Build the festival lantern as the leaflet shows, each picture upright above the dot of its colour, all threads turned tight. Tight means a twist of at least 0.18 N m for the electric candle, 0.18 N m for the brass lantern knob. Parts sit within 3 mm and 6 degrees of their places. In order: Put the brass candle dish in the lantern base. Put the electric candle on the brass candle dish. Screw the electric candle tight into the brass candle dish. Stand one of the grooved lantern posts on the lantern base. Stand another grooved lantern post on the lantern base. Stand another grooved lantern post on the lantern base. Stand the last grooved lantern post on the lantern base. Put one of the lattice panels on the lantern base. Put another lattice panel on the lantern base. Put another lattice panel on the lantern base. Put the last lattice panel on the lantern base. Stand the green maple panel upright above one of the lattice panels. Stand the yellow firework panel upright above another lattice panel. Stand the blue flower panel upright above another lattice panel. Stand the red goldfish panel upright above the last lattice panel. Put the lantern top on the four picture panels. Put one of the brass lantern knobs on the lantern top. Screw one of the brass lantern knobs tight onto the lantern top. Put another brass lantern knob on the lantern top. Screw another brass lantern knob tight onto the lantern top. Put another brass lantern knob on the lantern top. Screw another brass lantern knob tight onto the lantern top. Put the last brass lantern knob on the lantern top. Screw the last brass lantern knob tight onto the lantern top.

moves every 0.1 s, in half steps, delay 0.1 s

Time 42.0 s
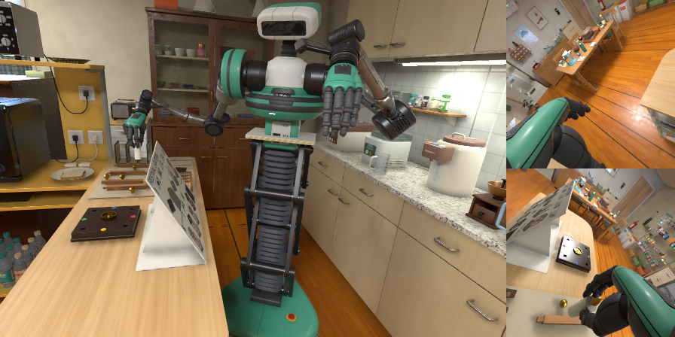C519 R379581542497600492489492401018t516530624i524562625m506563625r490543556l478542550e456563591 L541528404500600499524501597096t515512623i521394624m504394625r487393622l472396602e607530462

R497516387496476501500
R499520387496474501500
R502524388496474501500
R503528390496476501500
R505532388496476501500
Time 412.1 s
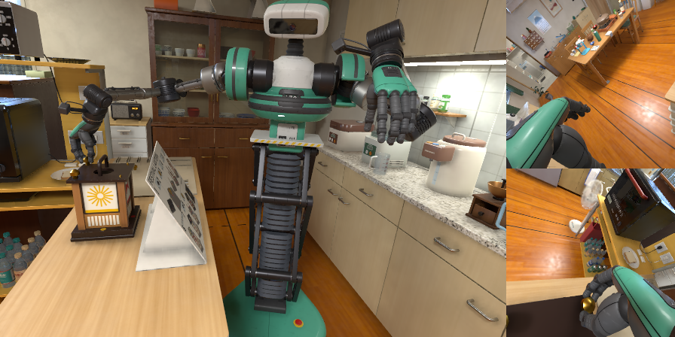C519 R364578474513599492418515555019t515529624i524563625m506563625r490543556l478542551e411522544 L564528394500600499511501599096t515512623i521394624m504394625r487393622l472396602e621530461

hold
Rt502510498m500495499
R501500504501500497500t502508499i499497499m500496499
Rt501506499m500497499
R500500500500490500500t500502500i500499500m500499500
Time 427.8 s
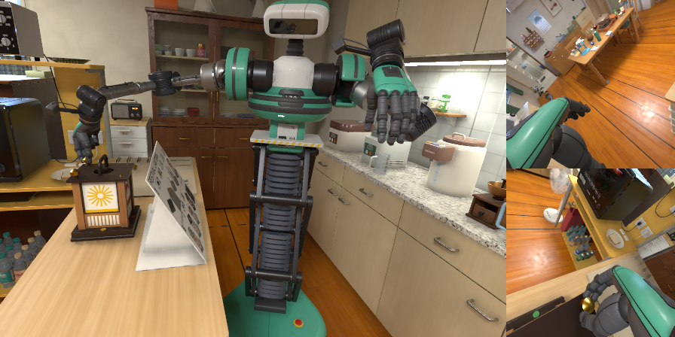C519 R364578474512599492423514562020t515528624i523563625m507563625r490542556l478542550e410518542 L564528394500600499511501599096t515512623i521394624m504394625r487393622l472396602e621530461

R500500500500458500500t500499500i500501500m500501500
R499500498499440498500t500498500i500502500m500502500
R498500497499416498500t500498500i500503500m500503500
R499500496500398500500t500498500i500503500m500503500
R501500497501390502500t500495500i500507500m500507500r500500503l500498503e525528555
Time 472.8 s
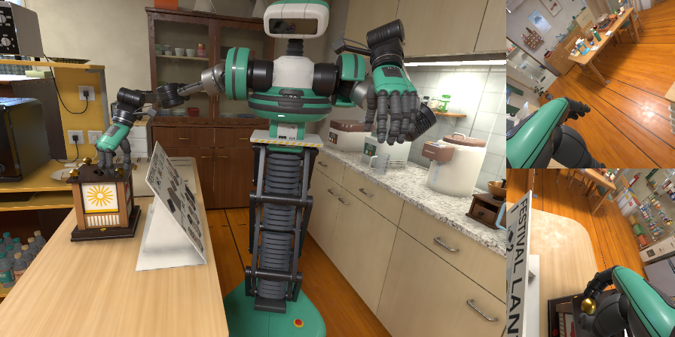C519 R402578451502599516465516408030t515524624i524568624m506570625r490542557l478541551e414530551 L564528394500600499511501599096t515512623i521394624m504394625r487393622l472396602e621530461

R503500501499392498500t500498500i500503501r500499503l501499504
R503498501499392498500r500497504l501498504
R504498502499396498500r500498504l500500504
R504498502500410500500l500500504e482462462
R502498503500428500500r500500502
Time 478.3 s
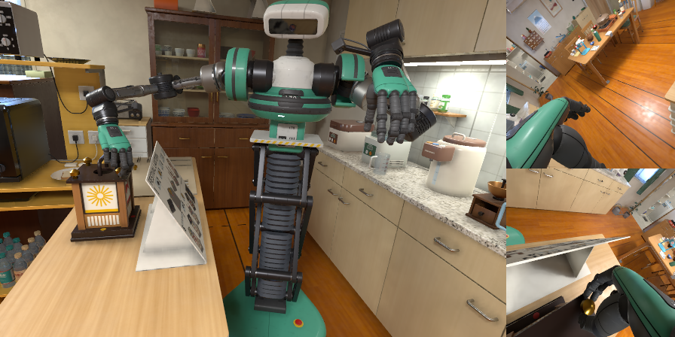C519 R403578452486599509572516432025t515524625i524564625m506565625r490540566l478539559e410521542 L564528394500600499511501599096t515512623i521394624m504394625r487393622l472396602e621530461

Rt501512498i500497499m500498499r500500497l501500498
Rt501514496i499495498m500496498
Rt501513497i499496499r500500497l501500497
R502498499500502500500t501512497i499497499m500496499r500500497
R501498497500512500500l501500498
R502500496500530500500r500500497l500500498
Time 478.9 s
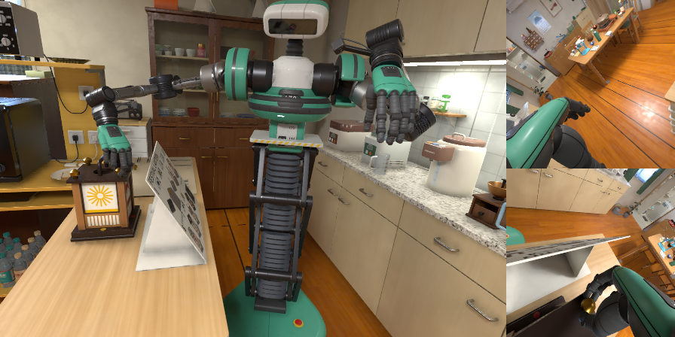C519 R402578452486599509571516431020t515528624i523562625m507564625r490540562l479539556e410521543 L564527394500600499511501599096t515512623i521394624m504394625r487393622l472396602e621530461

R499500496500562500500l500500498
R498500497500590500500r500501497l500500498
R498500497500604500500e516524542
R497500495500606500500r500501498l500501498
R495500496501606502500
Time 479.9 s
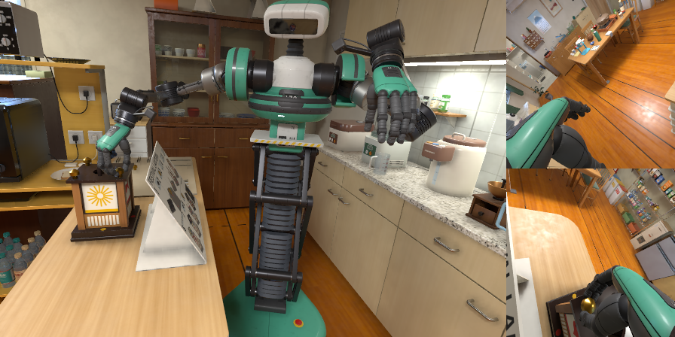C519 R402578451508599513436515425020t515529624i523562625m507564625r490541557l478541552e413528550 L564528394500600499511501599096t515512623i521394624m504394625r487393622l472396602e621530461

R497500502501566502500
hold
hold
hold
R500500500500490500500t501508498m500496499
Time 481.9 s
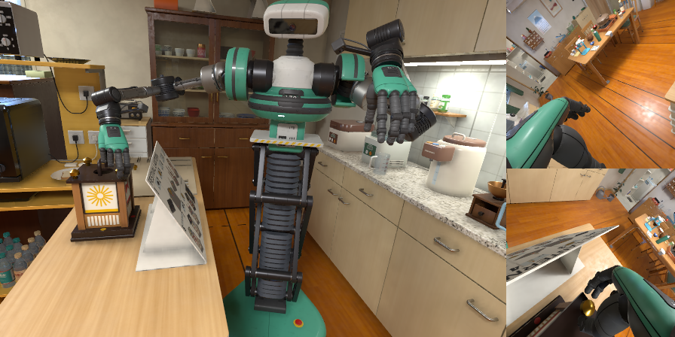C519 R403578452488599511559517421036t514521625i524572626m506572625r490540565l478540558e411522545 L564527394500600499511501599096t515512623i521394624m504394625r487393622l472396602e621530461

R501500502500488500500t501506500i500494500m501492500
Rm500496500
Rt500501500i500494500m500495500
R500498500t500502500i500499500m499500500
Rt500506498i499498499m500498499r500500499l500500499
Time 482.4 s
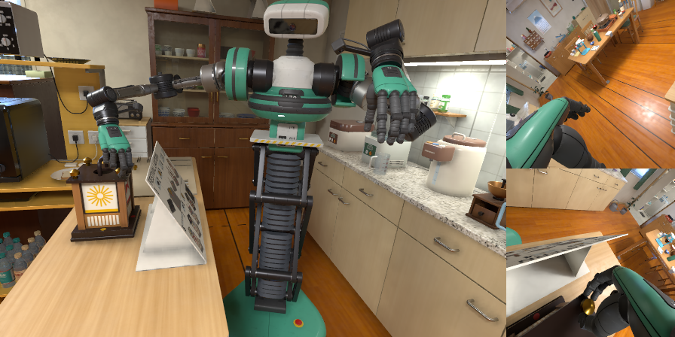C519 R403578452486599510568516429026t515525625i524566626m506567625r490540566l479539560e410520543 L564528394500600499511501599096t515512623i521394624m504394625r487393622l472396602e621530461

Rt501511498i499497499m500497499r500500497l500500497
Rt501512497i499496499m500496499
Rt501512497i500496499m500496499r500500497l501500497
Ri500496499m500496499r500500497l501501497
R502500499500502500500
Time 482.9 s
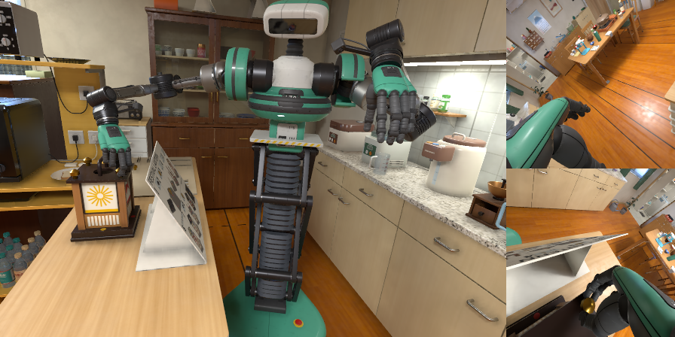C519 R402578452486599510568516429020t515528624i523563625m506564624r490540563l479539557e410520543 L564527394500600499511501599096t515512623i521394624m504394625r487393622l472396602e621530461

R502498499500514500500r500500497l500500498
R501498497500532500500r500500497l500500498
R501500497500562500500l500500498
R499500496500588500500r499501498l500501498
R498500497500604500500e514522536
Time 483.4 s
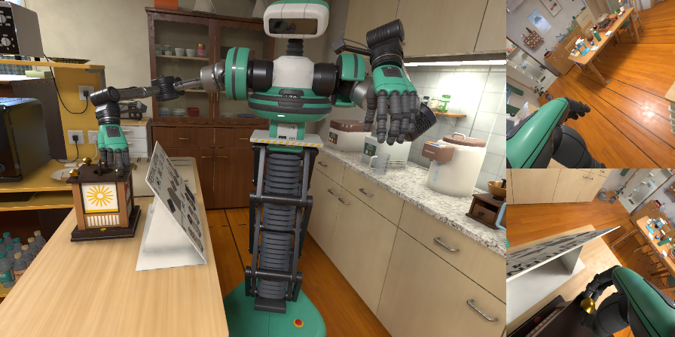C519 R403578452489599513551516415020t515528624i524562625m506564624r491540558l479540553e411524546 L564528394500600499511501599096t515512623i521394624m504394625r487393622l472396602e621530461

R495500496498608501500
R495500496498608501500r500501499l500501499
R496500498501608502500
R494500499501608502500
R494500499501608502500r500501499e486478471
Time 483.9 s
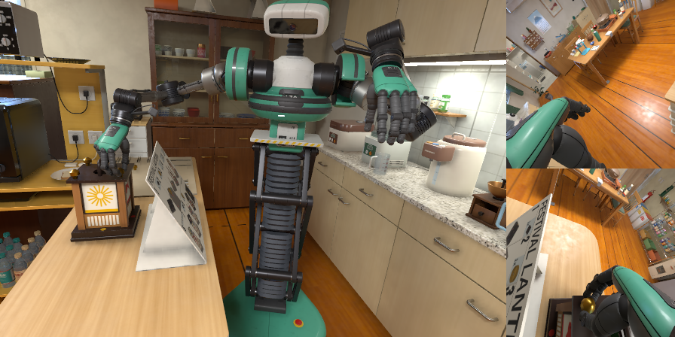C519 R402578451503599515463516408020t515529624i524563625m506564625r490541557l478541551e414528552 L564528394500600499511501599096t515512623i521394624m504394625r487393622l472396602e621530461

R496500501500608500500
R495500503499600503500e477446451
R495498503499566503500
R497498502501528502500
hold
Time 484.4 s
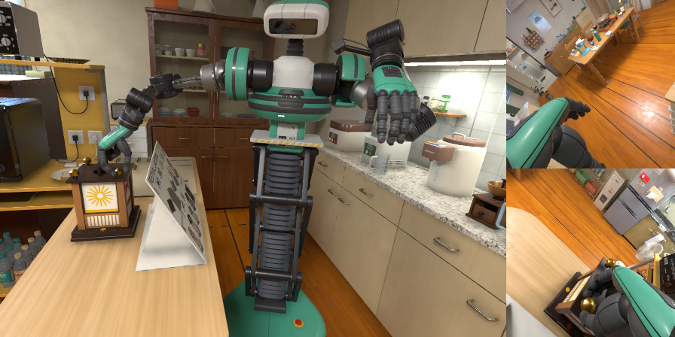C519 R402578452513599507407514467020t515529624i524563625m506564625r490542556l478541551e410519542 L564528394500600499511501599096t515512623i521394624m504394625r487393622l472396602e621530461

hold
R500500500500490500500t502508498i499497499r500501500
R502500499500478500500t501503500i500499500m500499500
R502500499500458500500t500499500i500501500m500501500r500499500
R503500498500440500500t499499500i500501500m500502500r500499500
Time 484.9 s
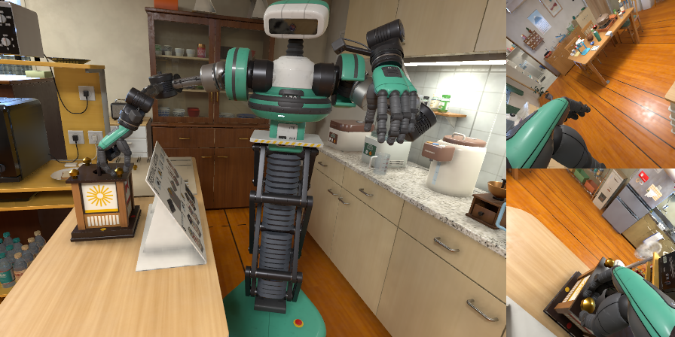C519 R402578452512599508409514461020t516528624i524563625m506564625r490543556l478541551e410520543 L564528394500600499511501599096t515512623i521394624m504394625r487393622l472396602e621530461

R503500498500418500500t499498500i500502500m500502500
R503500498500402500500t499498500i500503500m500503500
R503500501500394500500t499495500i500506500m500505500r500500501l500499501e511512527
R504500499500394500500t500495500i500506500m500505500r500498503l501498503
R504498499499394498500t500497500i500505500r500499506l500498505
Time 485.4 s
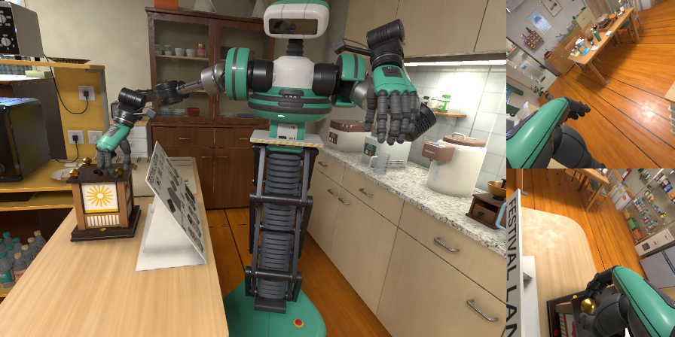C519 R402578451502599516467516407030t515524624i524568625m506570625r490542557l478541552e414527552 L564527394500600499511501599096t515512623i521394624m504394625r487393622l472396602e621530461

R506500501499392498500r500499504
R504498502499392498500r500500503l500500502
R504498502499396498500r500500502l501500502
R504498502499410498500e482460459
R502498503500428500500r500500502
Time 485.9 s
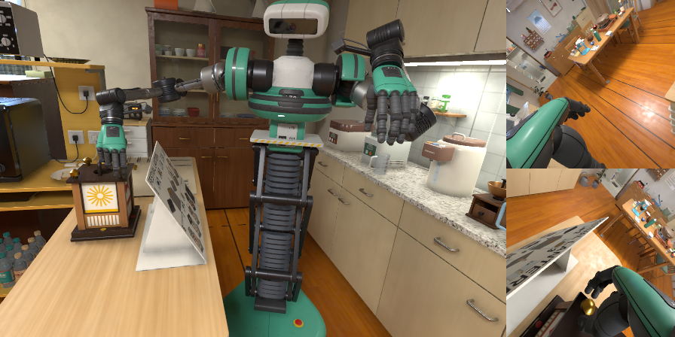C519 R403578452489599513547516413035t515522624i524572625m506572625r490540562l478539556e412524547 L564528394500600499511501599096t515512623i521394624m504394625r487393622l472396602e621530461

R502498503500452500500r500500502l500500502
R501498502500474500500t500503500i500499500m500498500r500500503l500500502
R501500502500490500500t500505500i500493500m500496500
Ri500491500
Rt500499500i500496500m500496500
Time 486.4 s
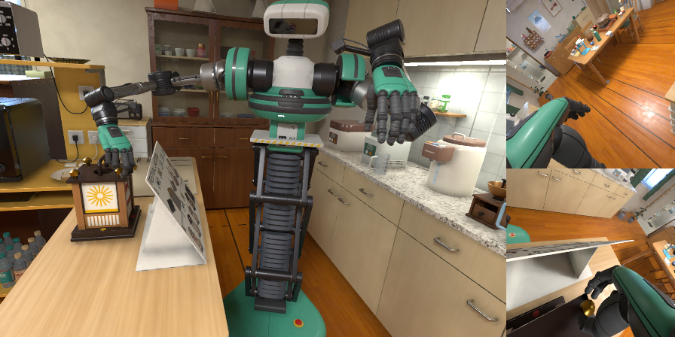C519 R403578452485599508576516438031t515524624i524570625m506570625r490540566l479539559e409517541 L564528394500600499511501599096t515512623i521394624m504394625r487393622l472396602e621530461

Rt500499500i500497500m500496500
R500500500m500496501
Rt500503499i499500500m500501500
Rt501509499i499498500m500499499r500500498l500500499
Rt500501500i500501500m500499500r499500500l500500501
Rt500504500i500499500m500496500r500500499l501500500
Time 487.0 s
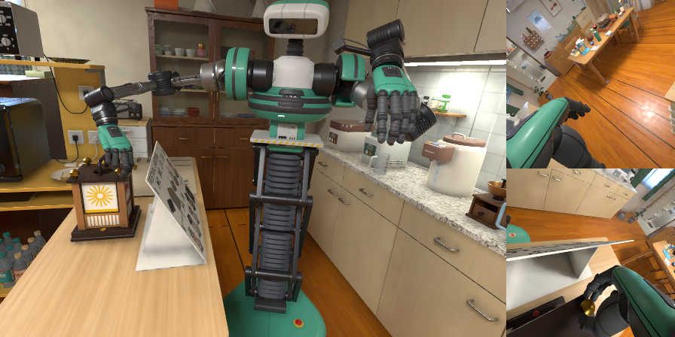C519 R403578452485599508576516437024t515525624i523564625m506566625r490540566l479539559e409517541 L564528394500600499511501599096t515512623i521394624m504394625r487393622l472396602e621530461

Rt501507498i500497499m500495499r500500498l500501498
Rt501509498r500500497l501500497
R500500500500502500500t501510497i500496499m500495498r500500497l501500497
R499498498500514500500r500500497l501500498
R501498497500530500500r500500497l500500498
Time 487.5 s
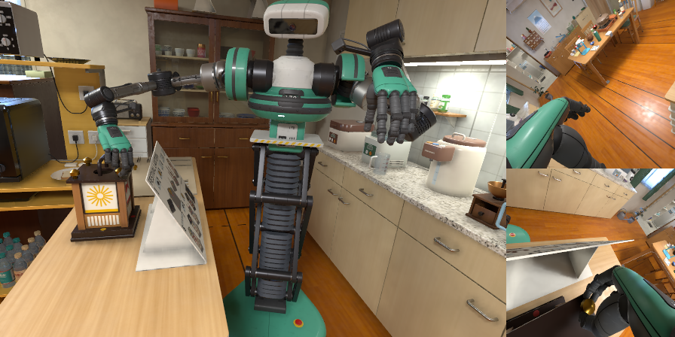C519 R403578452486599508575516436020t515527624i523561624m507563625r490540562l479539556e410518542 L564528394500600499511501599096t515512623i521394624m504394625r487393622l472396602e621530461

R501500497500564500500t500510498m499495498r500500497l500500498
R498500497500596500500r500500497l500500498
R496498498500614500500t501511498l500501498
R495500496500616500500r500501498l500501498e512516533
R496500498500616500500i499496499m500494498
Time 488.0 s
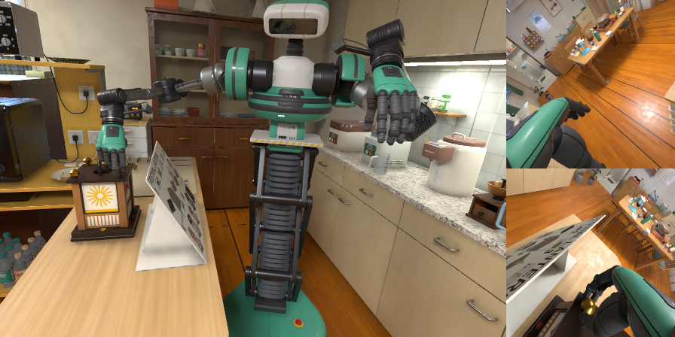C519 R403578452493599515525516405020t515527624i524561625m506563625r490540559l479540553e413526549 L564528394500600499511501599096t515512623i521394624m504394625r487393622l472396602e621530461

R494500499501616502500
R496500501501618502500r499501499l500501499
R494500502501618502500e485476467
R495500503500616500500
R498500504501608502500r500501499l500501499e476438442
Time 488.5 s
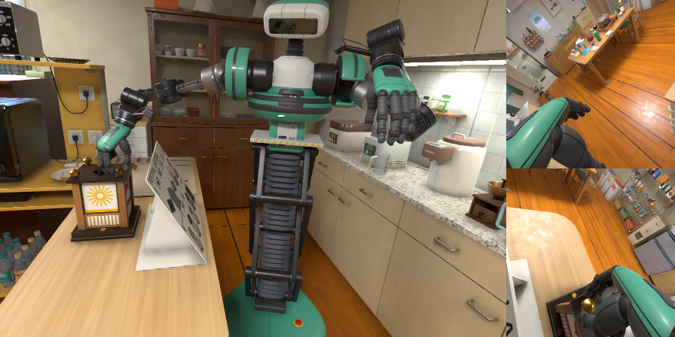C519 R402578451509599512431515429020t515528624i523561625m506563625r490541557l478541552e412525549 L564528394500600499511501599096t515512623i521394624m504394625r487393622l472396602e621530461

R498500504501572502500
hold
R499498503500506500500
hold
hold
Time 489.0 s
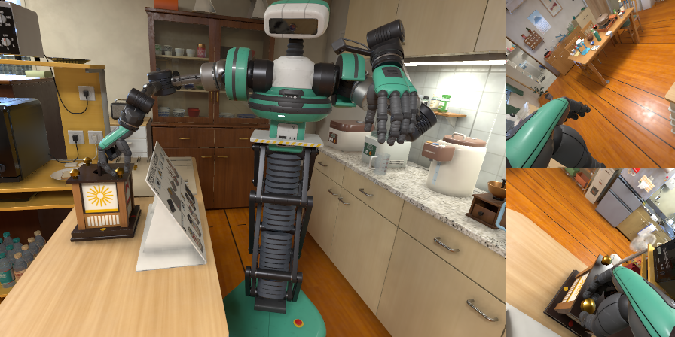C519 R402578452513599506405514473019t515528624i523561625m506563625r490542556l478542551e409517541 L564528394500600499511501599096t515512623i521394624m504394625r487393622l472396602e621530461

R500500500
hold
R500500500500494500500t501505499i500498499m500497499
R500500500500486500500t501500500i500501500m500499500
R502500499500470500500t500499500m500501500
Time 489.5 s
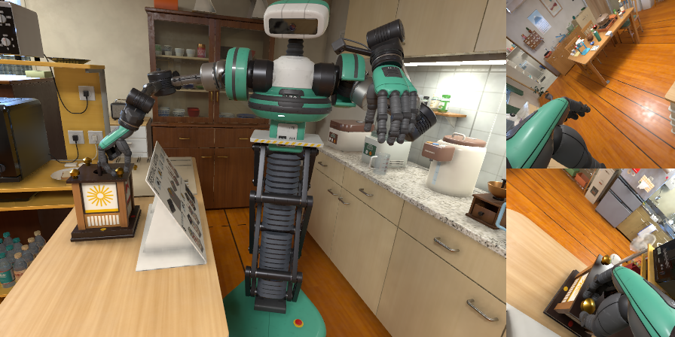C519 R402578452513599506405514471020t515527624i523561625m506563625r490542556l478542551e409517541 L564528394500600499511501599096t515512623i521394624m504394625r487393622l472396602e621530461

R503500498500450500500t499499500i500502500m500502500
R503500498502428499500t499498500i500502500m500503500
R503500498500410500500t499497500i500503500m500503500
R503500498500398500500t500495500i500507501m500507500r500500503l500498503e514524536
R504500499500394500500i500507501r500499504l500499503
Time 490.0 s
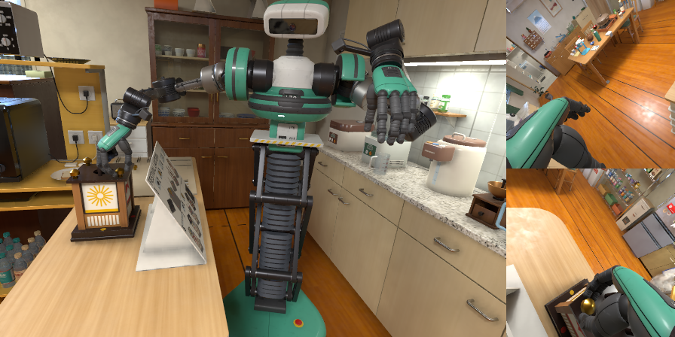C519 R402578451507599514437515423027t515524624i524565625m506567625r490542556l478542551e413526550 L564528394500600499511501599096t515512623i521394624m504394625r487393622l472396602e621530461

R504498499500392500500t500498500r500497504l501498506
R506498501499392498500i500503500r500499505l501499504
R506498501499392498500l500500503
R504500502499392498500r500500504l500500502e486472471
R504498502499402498500r500500502
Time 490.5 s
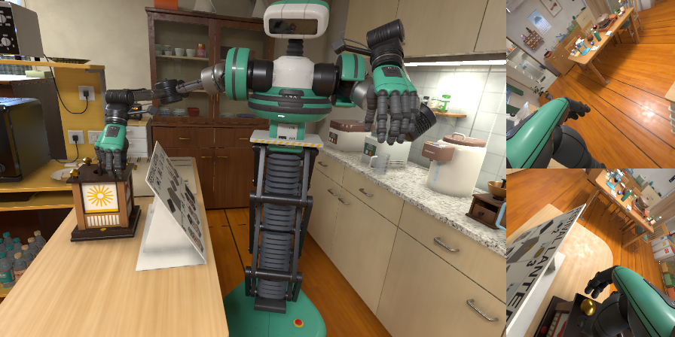C519 R403578452494599515517516403036t515521624i524572626m506572625r490540563l478540557e413526550 L564527394500600499511501599096t515512623i521394624m504394625r487393622l472396602e621530461

R504498502499418498500r500500502
R501498502500440500500l500500501
R499500503500464500500r500500501
R499500503500484500500t500505500i500494500m500495500l501499501
hold
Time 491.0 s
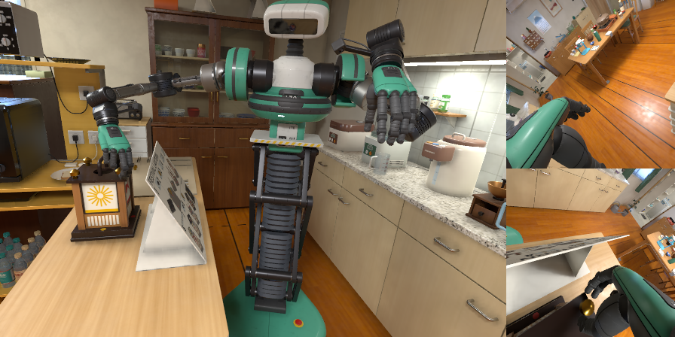C519 R403578452486599509571516432036t515521624i524572626m506572625r490540566l478540559e410518542 L564528394500600499511501599096t515512623i521394624m504394625r487393622l472396602e621530461

Ri500494500m500495500
Rt500499500i500495500m500495500
Rt500502500i500499500m500499500
Rt501506499i500498499m500498499r500500499l500500499
Rt501512497i499495498m500496498r500500497l500500497
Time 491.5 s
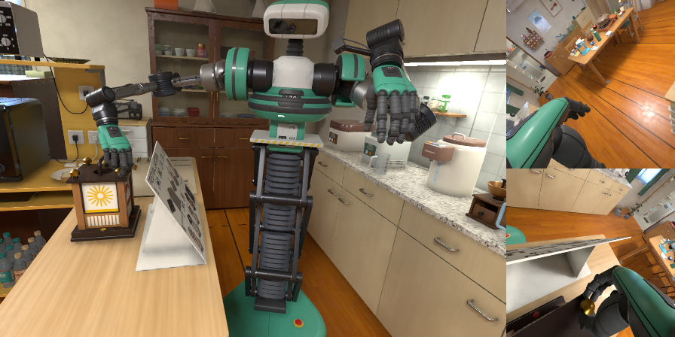C519 R403578452486599508573516433025t515524624i524564626m506566625r490540566l479539559e410518542 L564528394500600499511501599096t515512623i521394624m504394625r487393622l472396602e621530461

Rt501513497m500495498l501500497
R502498499r500500497
Rt501510498r500500497l501501498
R502498499500506500500i500496499l500500498
R502498499500520500500r500500497l500500498
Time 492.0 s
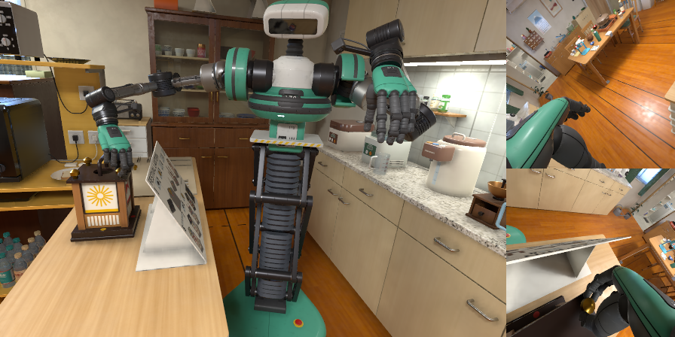C519 R403578452486599509573516433020t515528624i523563625m506564624r490540562l479539556e410518542 L564527394500600499511501599096t515512623i521394624m504394625r487393622l472396602e621530461

R501500497500544500500r500500497l500500498
R499500496500576500500e513528537
R498498497500598500500r500501498l500501498
R496498498500606500500
R495500496500608500500
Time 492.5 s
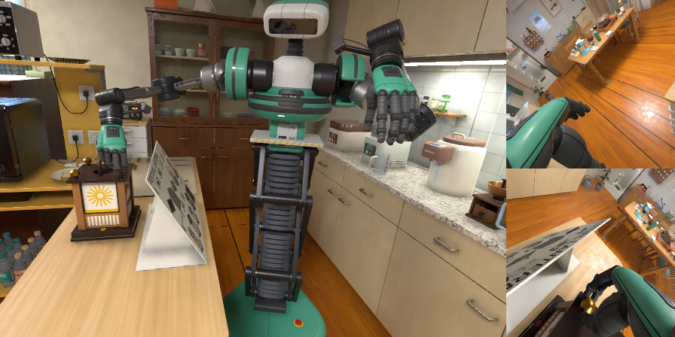C519 R403578452492599514534516407020t514528624i524562625m506564624r490540558l479540553e412524548 L564527394500600499511501599096t515512623i521394624m504394625r487393622l472396602e621530461

R495500496498608501500r499501499l500501499
R496498498499608503500
R496498501501608502500e492486484
R496500501500608500500t503510498r500501499l500501499
R496500501500608500500
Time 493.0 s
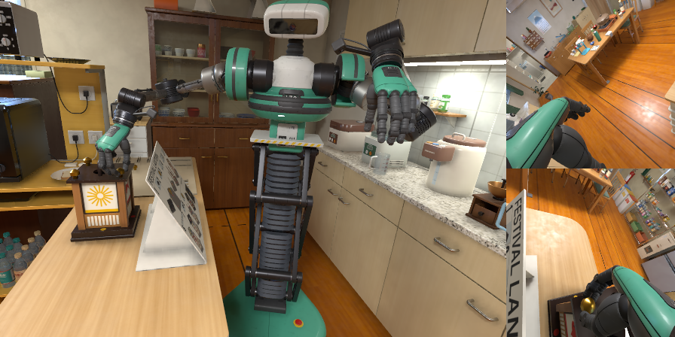C519 R402578451506599514445516418020t514528624i524562625m506564624r490541557l478541551e413526551 L564528394500600499511501599096t515512623i521394624m504394625r487393622l472396602e621530461

R497498502499586503500e482456455
R497498502502546503500
hold
hold
hold
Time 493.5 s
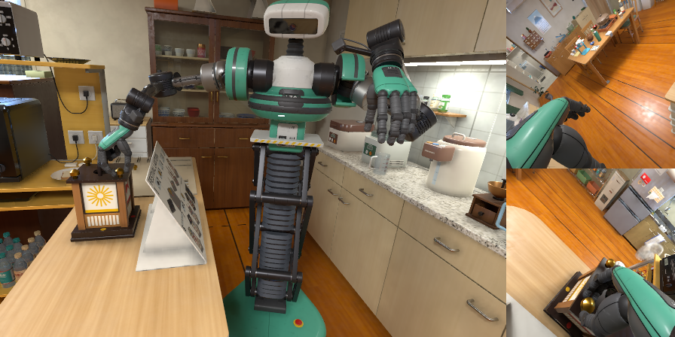C519 R402578452512599508409515462020t515528624i524563625m506564624r490542556l478542551e410518543 L564528394500600499511501599096t515512623i521394624m504394625r487393622l472396602e621530461

R500500500500490500500t501505499i499498500m500498500
R500500500500478500500t499500500i500499500m500499500
R502500499500458500500t500499500i500501500m500501500
R502500499500440500500t500499500i500502500m500502500
R503500498499422498500t500498500i500503500m500503500
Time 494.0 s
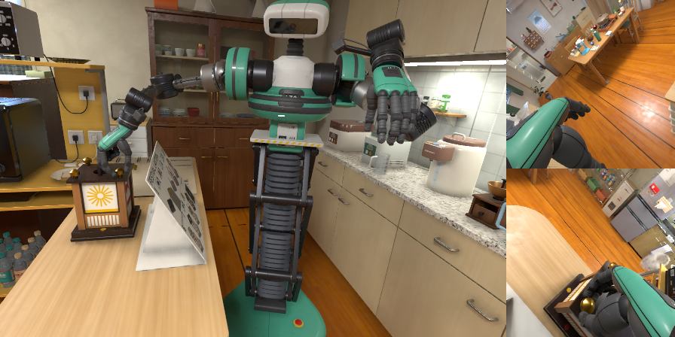C519 R402578451510599511419515443022t516527624i524563625m506565625r490542556l478542551e411523547 L564528394500600499511501599096t515512623i521394624m504394625r487393622l472396602e621530461

R503500498499412498500t500497500i500503500m500503500
R504500499500406500500t499495500i500506500m500505500r500500503l500498503e508510523
R504498499498406501500i500506500m500505500r500499504
R503500501500406500500r500497505l501498506
R503500501500404500500t500499500r500499505l501500504
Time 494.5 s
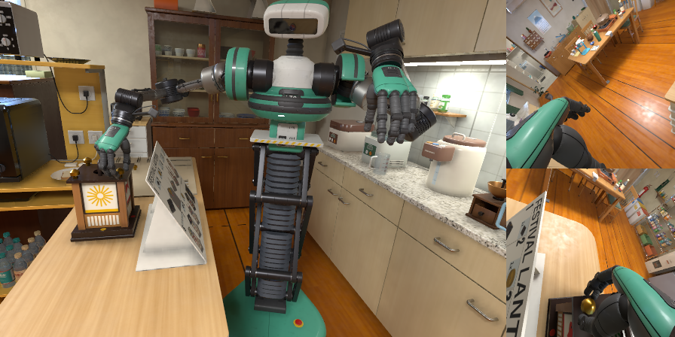C519 R403578451501599516475516404033t515522624i524570625m506571625r490542559l478540553e413526552 L564528394500600499511501599096t515512623i521394624m504394625r487393622l472396602e621530461

R504500502499404498500r500500504l501500502
R504498502499408498500r500501503l500500502e486474468
R504498502500418500500r500500502
R501498502500430500500r500500502l500500502
R501500502500454500500
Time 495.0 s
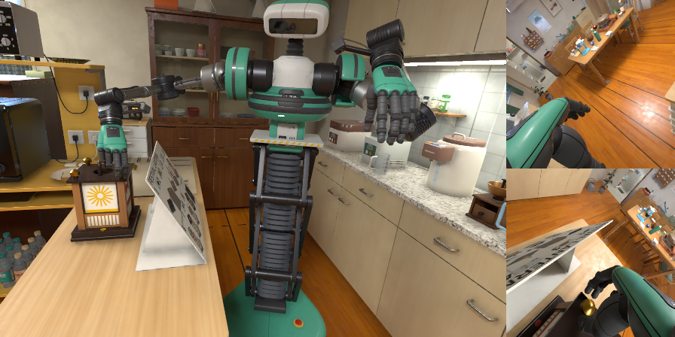C519 R403578452489599512551516416036t515521624i524572625m506572625r490541565l478540558e411521546 L564527394500600499511501599096t515512623i521394624m504394625r487393622l472396602e621530461

R501498502500474500500t500503500i500498500m500498500l501499501
Rt500505500i500496500m500492500
Rt500505500m500496500
R498500501t500501500i500496500m500496500
Rt500499499i500496500m500496500
